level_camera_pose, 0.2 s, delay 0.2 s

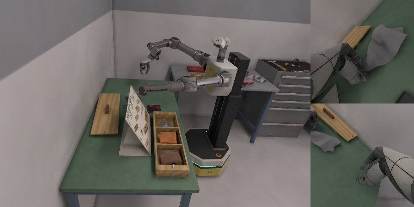R -57 704 1762, 0 100 0, -96 0 -27, 13, tips 15 30 134, 16 72 136, 7 47 80, -11 44 72. L -112 848 1389, -3 100 0, 96 3 -28, 16, tips 15 -28 134, 16 -73 135, 7 -47 80, -11 -43 71. Base. Camera 866, 4 51 86, 100 -7 0
R486676691500600500404500473013t500500500i500500500m500500500r500500500 L472712597497600500596503472016t500500500i500500500m500500500r500500500 B500500500

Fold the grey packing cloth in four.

Rt500499500 L472713597497600501596503472016r500499500
